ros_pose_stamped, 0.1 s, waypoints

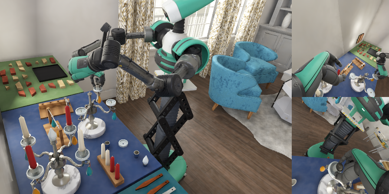R 465 -51 262, 2 3 -100, -98 18 -2, 17, tips 14 23 125, 15 68 125, 6 43 74, -10 40 66, -21 39 59. L 551 371 552, -13 -68 -72, -98 18 0, 14, tips 15 -26 124, 16 -68 126, 6 -43 74, -10 -40 66, -21 -39 59. Base. Camera 562 1089 891, -29 -80 -52, -95 29 9
right_pose: {position: {x: 0.4652, y: -0.0513, z: 0.2622}, orientation: {x: -0.640, y: 0.768, z: 0.005, w: 0.020}}
right_gripper: {position: 0.0174}
right_thumb: {thumb_x: 0.0144, thumb_y: 0.0232, thumb_z: 0.1246}
right_index: {index_x: 0.0153, index_y: 0.0678, index_z: 0.1250}
right_middle: {middle_x: 0.0063, middle_y: 0.0434, middle_z: 0.0736}
right_ring: {ring_x: -0.0099, ring_y: 0.0398, ring_z: 0.0662}
right_little: {little_x: -0.0211, little_y: 0.0390, little_z: 0.0593}
left_pose: {position: {x: 0.5513, y: 0.3712, z: 0.5518}, orientation: {x: 0.592, y: -0.714, z: 0.240, w: 0.288}}
left_gripper: {position: 0.0143}
left_thumb: {thumb_x: 0.0148, thumb_y: -0.0262, thumb_z: 0.1241}
left_index: {index_x: 0.0156, index_y: -0.0677, index_z: 0.1257}
left_middle: {middle_x: 0.0065, middle_y: -0.0434, middle_z: 0.0739}
left_ring: {ring_x: -0.0099, ring_y: -0.0402, ring_z: 0.0661}
left_little: {little_x: -0.0215, little_y: -0.0391, little_z: 0.0593}
base: {forward: 0.0000, left: 0.0000, turn_left: 0.000}

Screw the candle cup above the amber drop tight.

right_pose: {position: {x: 0.4676, y: -0.0536, z: 0.2627}, orientation: {x: -0.626, y: 0.780, z: 0.008, w: 0.017}}
right_gripper: {position: 0.0001}
right_thumb: {thumb_x: 0.0153, thumb_y: 0.0342, thumb_z: 0.1219}
right_index: {index_x: 0.0163, index_y: 0.0569, index_z: 0.1226}
right_middle: {middle_x: 0.0062, middle_y: 0.0436, middle_z: 0.0729}
right_ring: {ring_x: -0.0100, ring_y: 0.0404, ring_z: 0.0654}
right_little: {little_x: -0.0212, little_y: 0.0391, little_z: 0.0595}
left_pose: {position: {x: 0.5510, y: 0.3708, z: 0.5518}, orientation: {x: 0.592, y: -0.713, z: 0.241, w: 0.289}}
left_gripper: {position: 0.0149}
left_thumb: {thumb_x: 0.0150, thumb_y: -0.0259, thumb_z: 0.1242}
left_index: {index_x: 0.0155, index_y: -0.0675, index_z: 0.1256}
left_middle: {middle_x: 0.0066, middle_y: -0.0436, middle_z: 0.0729}
left_ring: {ring_x: -0.0099, ring_y: -0.0402, ring_z: 0.0652}
left_little: {little_x: -0.0213, little_y: -0.0391, little_z: 0.0593}
base: {forward: 0.0005, left: -0.0004, turn_left: -0.001}
